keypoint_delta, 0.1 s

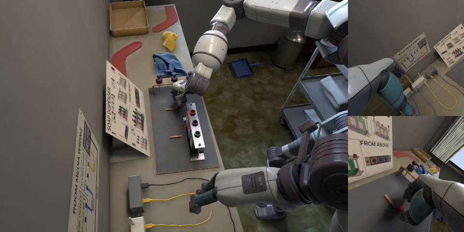R 30 989 826, 0 100 0, -46 0 89, 36, tips 21 30 153, 34 86 154, 9 86 155. L 122 541 164, 0 100 0, 100 0 -2, 119, tips 21 13 152, 30 -130 154, 6 -130 154. Base. Camera 1054, 0 81 59, 100 0 0

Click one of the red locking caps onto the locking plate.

R499515499503500495499500503t499500500i500501501m500500500 L500500500 B500500500
